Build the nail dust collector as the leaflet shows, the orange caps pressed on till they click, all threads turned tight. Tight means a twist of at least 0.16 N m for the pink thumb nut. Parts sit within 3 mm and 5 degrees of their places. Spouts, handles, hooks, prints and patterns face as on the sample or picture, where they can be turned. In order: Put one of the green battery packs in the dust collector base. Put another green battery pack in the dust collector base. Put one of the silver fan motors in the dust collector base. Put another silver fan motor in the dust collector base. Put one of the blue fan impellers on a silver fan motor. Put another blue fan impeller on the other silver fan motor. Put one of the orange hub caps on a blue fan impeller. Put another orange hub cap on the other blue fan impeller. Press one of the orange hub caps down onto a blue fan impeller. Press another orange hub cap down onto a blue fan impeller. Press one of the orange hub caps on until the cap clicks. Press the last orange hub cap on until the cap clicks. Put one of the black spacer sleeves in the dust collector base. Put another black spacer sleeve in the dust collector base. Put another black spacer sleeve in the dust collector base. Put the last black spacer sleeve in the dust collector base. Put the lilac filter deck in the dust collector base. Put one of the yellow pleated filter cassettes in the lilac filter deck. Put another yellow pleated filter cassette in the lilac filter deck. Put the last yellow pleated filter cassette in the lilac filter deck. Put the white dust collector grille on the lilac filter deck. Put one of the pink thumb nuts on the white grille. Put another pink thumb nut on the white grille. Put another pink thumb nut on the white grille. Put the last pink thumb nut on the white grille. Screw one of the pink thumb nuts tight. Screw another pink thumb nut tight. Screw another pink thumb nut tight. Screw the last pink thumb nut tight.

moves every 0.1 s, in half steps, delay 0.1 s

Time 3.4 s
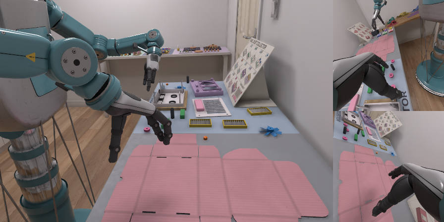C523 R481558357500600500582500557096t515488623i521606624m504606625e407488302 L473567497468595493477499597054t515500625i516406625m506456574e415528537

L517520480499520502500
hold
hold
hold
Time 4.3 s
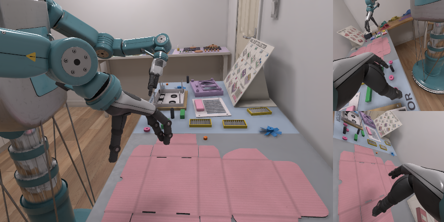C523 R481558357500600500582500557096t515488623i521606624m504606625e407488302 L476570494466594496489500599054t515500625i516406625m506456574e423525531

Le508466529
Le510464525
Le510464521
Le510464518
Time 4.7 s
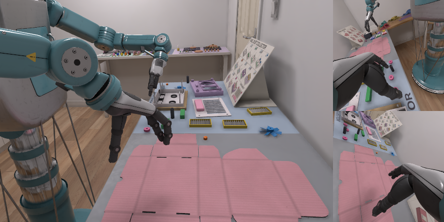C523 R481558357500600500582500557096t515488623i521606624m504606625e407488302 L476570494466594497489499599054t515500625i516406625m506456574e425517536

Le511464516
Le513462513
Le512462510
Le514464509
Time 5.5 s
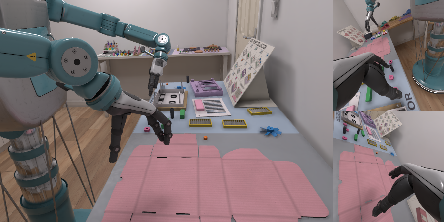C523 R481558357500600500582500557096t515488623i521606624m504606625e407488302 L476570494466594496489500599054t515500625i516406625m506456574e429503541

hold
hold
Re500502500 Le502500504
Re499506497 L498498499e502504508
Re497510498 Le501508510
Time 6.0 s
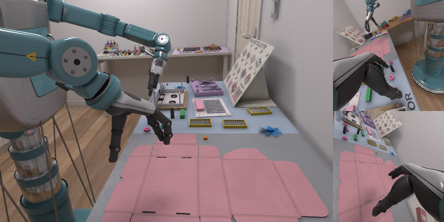C523 R481558357500600500582500557096t515488623i521606624m504606625e407488302 L476570494466594496489500599054t515500625i516406625m506456574e429503541

R500498500e497514498 Le500512512
Re497516498 Le501514513
Re495520497 Le501516513
R500498500e495522497 Le500518514
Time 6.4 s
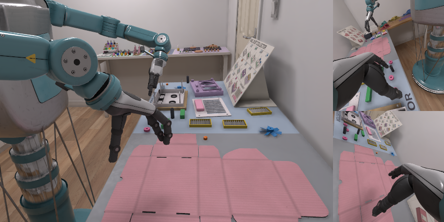C523 R481558357500600500582500557096t515488623i521606624m504606625e406491301 L476570494466594496489500599054t515500625i516406625m506456574e429506544

Re495522497 Le502520515
Re496524495 L500498500e502522515
Re495526497 Le502520515
Re497528498 Le503522514
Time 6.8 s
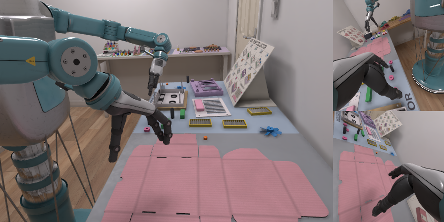C523 R481558357500600500582500557096t515488623i521606624m504606625e405495300 L476570494467594496489500599054t515500625i516406625m506456574e429510547

R500498500e497528498 Le503522514
Re497528498 Le503524514
Re498530499 Le503524514
Re498532499 Le503526514
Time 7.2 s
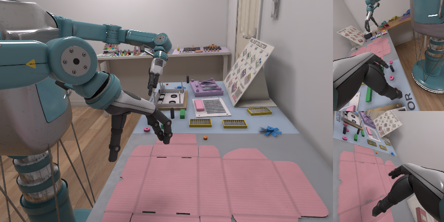C523 R481558357500600500582500557096t515488623i521606624m504606625e404501300 L476570494467594496489500599054t515500625i516406625m506456574e430514550

Re498534499 Le503528514
Re500534500 Le504528512
Re500534500 Le505528510
Re503534499 Le505526510
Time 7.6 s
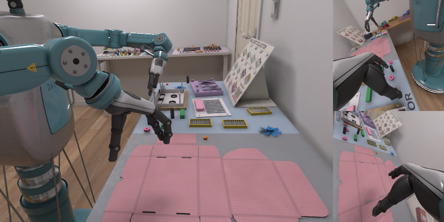C523 R481558357500600500582500557096t515488623i521606624m504606625e404508300 L476570494467594496489500599054t515500625i516406625m506456574e430520553

R500502500e503534499 L500500500e505526510
Re503532499 Le505528510
Re504534500 Le506528509
Re504534500 L500502500e506526509
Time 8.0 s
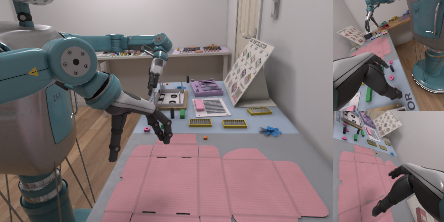C523 R481558357500600500582500557096t515488623i521606624m504606625e404515300 L476570494467594496489500599054t515500625i516406625m506456574e431526556

R500500500e506534502 Le507526507
Re506530502 Le507524507
Re506524502 Le507518504
R500502500e504516500 Le505514503
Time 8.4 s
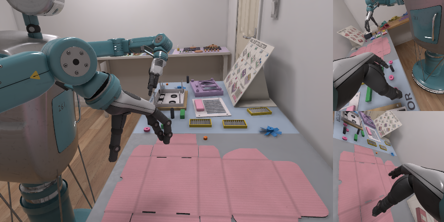C523 R481558357500600500582500557096t515488623i521606624m504606625e405522300 L476570494467594496489500599054t515500625i516406625m506456574e432531557

Re504512500
R500504500 L499504502
hold
L500502500
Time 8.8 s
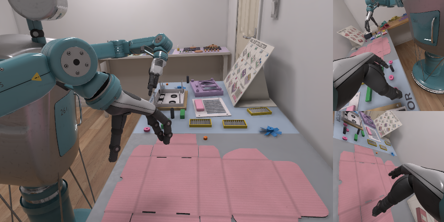C523 R481558357500600500582500557096t515488623i521606624m504606625e406525300 L476570494467594496489500599054t515500625i516406625m506456574e433533558

hold
hold
hold
hold
B502501497
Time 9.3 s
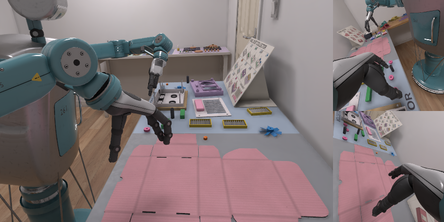C523 R481558357500600500582500557096t515488623i521606624m504606625e406525300 L476570494466594496489500599054t515500625i516406625m506456574e433533558

B512507487
B526514472
B538520459
B543523453
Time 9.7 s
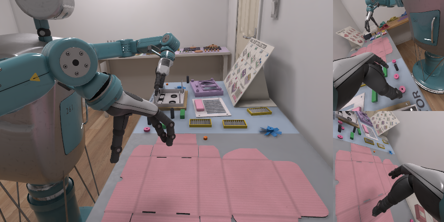C523 R484558355500600500586500552096t515488623i521606624m504606625e406525302 L486570492467594498494500600054t515500625i516406625m506456574e443533558

B542522455
B534517463
B520511477
hold
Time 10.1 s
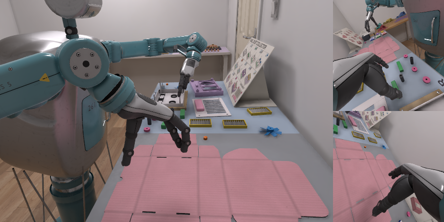C523 R490558351500600500591500541096t515488623i521606624m504606625e405525308 L510571486466594503507500600054t515500625i516406625m506456574e477534557

L494496501500500500500
hold
L501502498
hold
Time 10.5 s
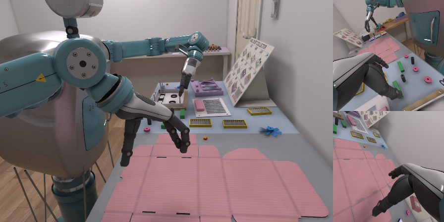C523 R489558351500600500592500540096t515488623i521606624m504606625e405525308 L510570486466594503508500600054t515500625i516406625m506456574e480533557

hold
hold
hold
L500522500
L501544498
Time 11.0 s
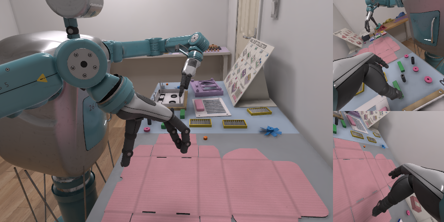C523 R489558351500600500592500540096t515488623i521606624m504606625e405525308 L510571486466594503508500600054t515500625i516406625m506456574e480534557

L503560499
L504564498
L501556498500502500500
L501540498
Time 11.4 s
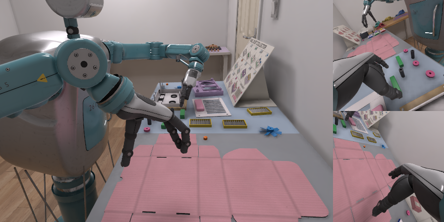C523 R489558351500600500592500540096t515488623i521606624m504606625e405525308 L510583486466594503508500600054t515500625i516406625m506456574e480538556

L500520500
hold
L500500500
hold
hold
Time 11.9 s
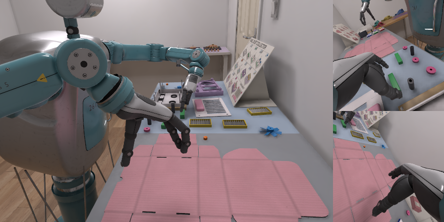C523 R489558351500600500592500540096t515488623i521606624m504606625e405525308 L510587486466594503509500600054t515500625i516406625m506456574e480540556

L500516500
L502532501
L502536501
L500530500t500498500i500503500e500504500
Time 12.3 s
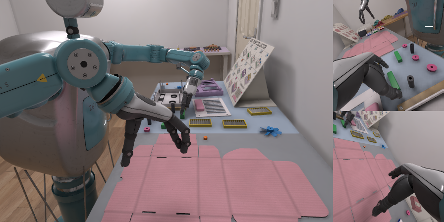C523 R489558351500600500592500540096t515488623i521606624m504606625e405525308 L510591486466594503509500600054t515500625i516406625m506456574e480542556

L500518500t500493500i500509500
Lt500489500i500512500
L500502500t500489500i500512500
Lt500495500i499500500
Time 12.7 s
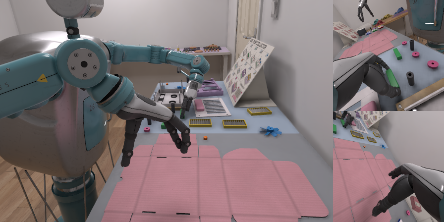C523 R489558351500600500592500540096t515488623i521606624m504606625e405525308 L510594486466594503509500600042t515493625i516415625m506456574e480542555

Lt500495500i500507500m500500499
Lt501487499i501515499m500500497
Lt501481499i502521498
Lm500500497
Lt500479498i501521497m500500497
L500486500i501521497m500500497
L500462500m500500497
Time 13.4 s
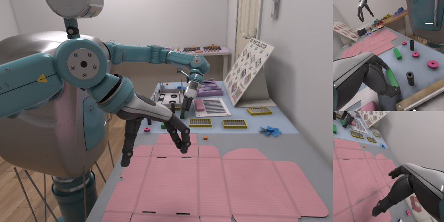C523 R489558351500600500592500540096t515488623i521606624m504606625e405525308 L510594486466594503509500600040t515492625i515417625m506456570e480542555

L500434500
L500412500m500500497
L499400502
L497398505500502500500m500500497e501458503
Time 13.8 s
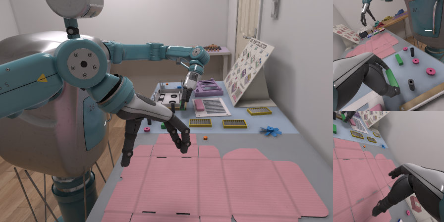C523 R489558351500600500592500540096t515488623i521606624m504606625e405525308 L510582486466594503508500600040t515492625i515417625m506456567e480538556

L490426527
L478474562
L467514586m500499498
L463530592
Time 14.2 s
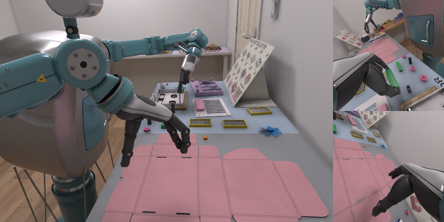C523 R489558351500600500592500540096t515488623i521606624m504606625e405525308 L508567492466594503509500600040t515492625i515417625m506456564e477532560

L463532592
L463534592
L463534592
L463534592500502500500
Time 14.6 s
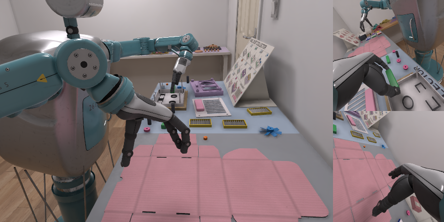C523 R489558351500600500592500540096t515488623i521606624m504606625e405525308 L500574512466594503509500600041t515492625i515417625m506455562e461533570

L465534592
L465534592502502501500
L465534589
L466532583502502501500
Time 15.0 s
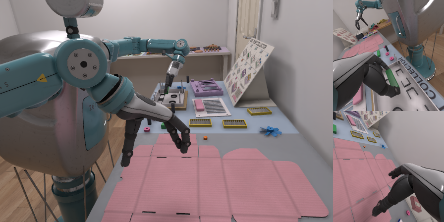C523 R489558351500600500592500540096t515488623i521606624m504606625e405525308 L492581531466594503510500599041t515492625i515417625m506455562e448531576

L474530564
L485530538
L495524516
L500512504
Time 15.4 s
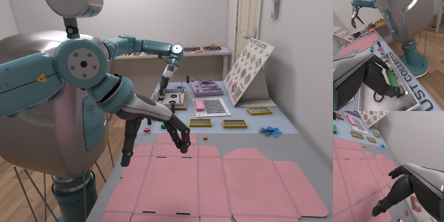C523 R489558351500600500592500540096t515488623i521606624m504606625e405525308 L486588545466594504511500599041t515492625i515417625m506455562e442530577

hold
L500500500
hold
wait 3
L500500500507500497500
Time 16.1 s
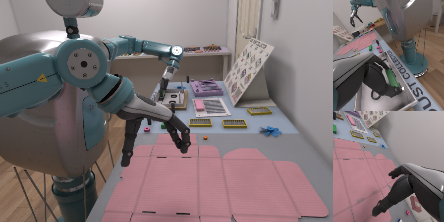C523 R489558351500600500592500540096t515488623i521606624m504606625e405525308 L486590546466594504511500599041t515492625i515417625m506455562e442530577

L498502499514500497500
L498506499
L498508499504500500500
L498506499
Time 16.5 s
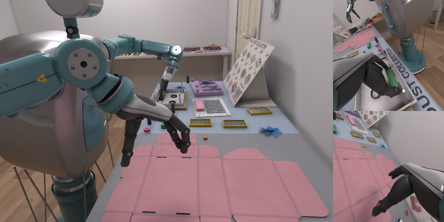C523 R489558351500600500592500540096t515488623i521606624m504606625e405525308 L486590546467594510511493599041t515492625i515417625m506455562e441530577

L499504494
L499504494498500499500
L500504496496500500500
L500506500490500501500
